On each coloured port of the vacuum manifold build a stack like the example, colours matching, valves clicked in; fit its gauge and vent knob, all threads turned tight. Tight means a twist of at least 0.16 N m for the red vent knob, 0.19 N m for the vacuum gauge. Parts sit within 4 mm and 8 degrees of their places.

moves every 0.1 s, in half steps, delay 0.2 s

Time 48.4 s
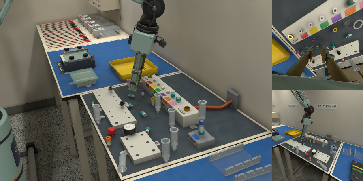C526 R488636543473596506478499403033e426475523

hold
hold
hold
hold
hold
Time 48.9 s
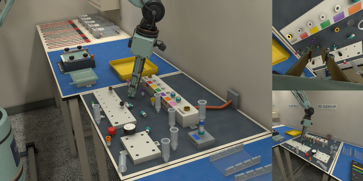C526 R488638543473596507478500403033e426476523

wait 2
R498510500
R496520502498498500500
R494526501
R494526503
R494522501
R494518501
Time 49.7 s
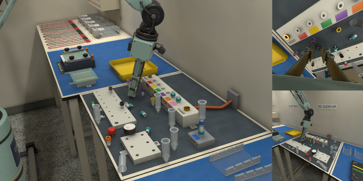C526 R487642544472596505479499402033e428477524

hold
hold
hold
R502500500500500500467
hold
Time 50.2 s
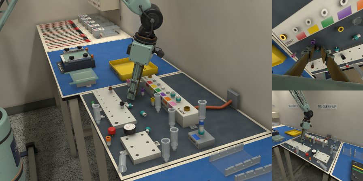C526 R486645544473596506479499402033e429478525

hold
hold
hold
hold
hold
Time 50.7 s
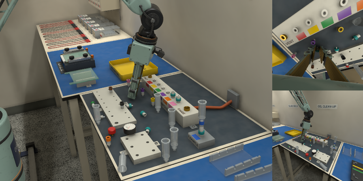C526 R486645544473596506479499402018e429478525

hold
R500482500498502500500
R502464500494504497500
R506450501482510494500
R510448499469518491500
R514450499459524488500
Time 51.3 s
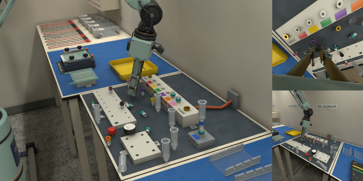C526 R487638544475597502474495404018e425475526

R518452498453528485500
R524460496452530481500
R529468493450528477500
R533478491450528473500
R537486490449530471500
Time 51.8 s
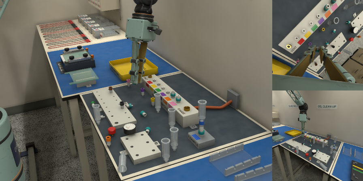C526 R492626542485594468447466422018e418473538

R541490488447530467500
R544496486448528461500
R546500484446524456500
R548502483446522452500
R550504483447522448500
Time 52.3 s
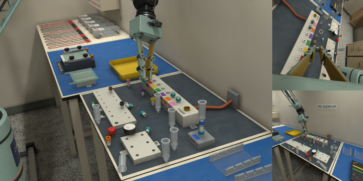C526 R503624539498573432417461460018e426484556

R552506479449518449500
R557510478453512451500
R557510478458508456500
R548510479468504463500
R532516485480500478500
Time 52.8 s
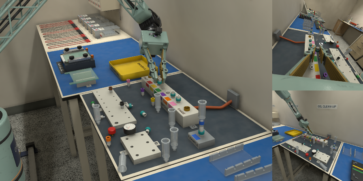C526 R517625533508538408401491488018e441506571

R515522491491498491500
R504518496
R502508498498498500500
hold
hold
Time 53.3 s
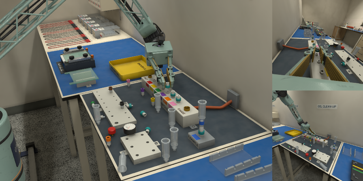C526 R522629531511527404401500488018e447515574

hold
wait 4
R500506502502500498500
R498512502
R498514502
R500512500
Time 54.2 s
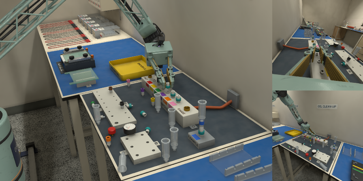C526 R522630531512528405401501488018e447515574

R500514500
R500518500
R500522500
R500526500
hold
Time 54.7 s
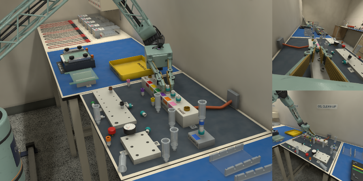C526 R522632531512527404401501488018e448518575

hold
R500506500
R500496500
R500494500
R500494500
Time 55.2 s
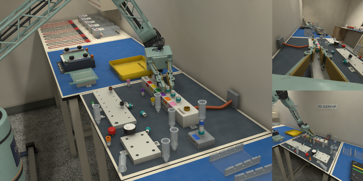C526 R522633531512527404401501488018e448518575

hold
hold
R500496502498500500511
R500496502500500500508
R500482502
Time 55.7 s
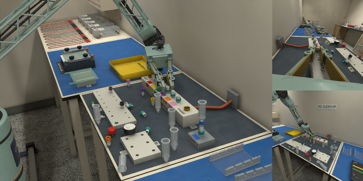C526 R522633531512529405401500488018e448517574

R498466500504500502500
R491460491519498512500
R486458480534498520500
R479466470544496523500
R475482465550494525500
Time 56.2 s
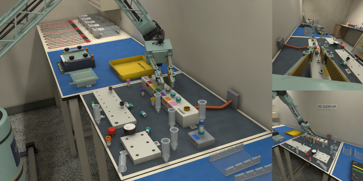C526 R521627531511534407401497487027e444509571

R468488461554494527500
R470492459559492528500
R470492457563492528500
R470492457562490526500
R476494461560488522500
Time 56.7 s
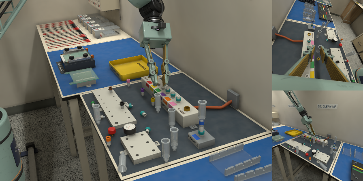C526 R513622520502577436405481474027e426478539

R476496463558488520500
R474496461556490520500
R474500459555490518500
R474502457555488516500
R474512459555488514500
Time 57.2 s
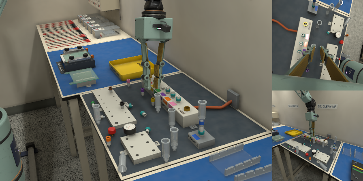C526 R506620509490598482413483453027e418469512

R478532464555488514500
R485552472547490511500
R493568485527494507500
R496564500510498503500
R495550506
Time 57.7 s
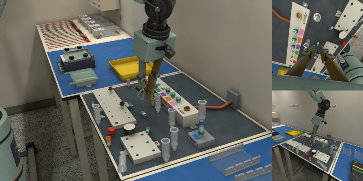C526 R500626500481595523420498440027e424473494

R496530504
R498514504
hold
R500502500
hold
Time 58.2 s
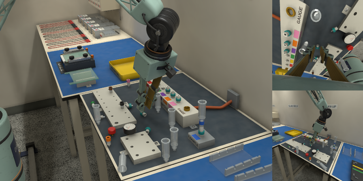C526 R499638501479594527421500439027e431479491

hold
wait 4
R498510502
R495520506502500500500
R495526508
R495524506
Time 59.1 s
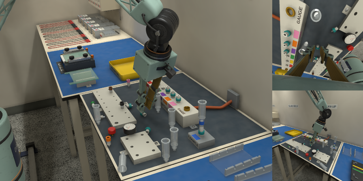C526 R499639501479594527421500439027e432479491

R495520506
R496516504
R498510502
hold
hold
